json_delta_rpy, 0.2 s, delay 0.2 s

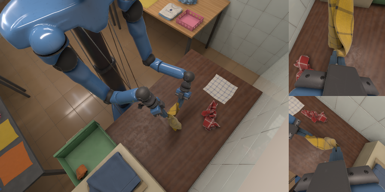R 531 -8 386, 53 19 -83, 69 -66 29, 2. L 527 162 221, 25 -55 -80, -97 -16 -19, 6. Base. Camera 686 -232 1232, -35 24 -90, 70 71 -8

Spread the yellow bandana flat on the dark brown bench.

{"right": {"position": {"x": 8.2, "y": -12.6, "z": -8.0}, "rotation": {"roll": -4.9, "pitch": 0.6, "yaw": 4.9}, "grip": 0.05}, "left": {"position": {"x": 9.1, "y": 7.5, "z": 20.5}, "rotation": {"roll": 5.2, "pitch": -1.9, "yaw": 0.2}, "grip": 0.04}}
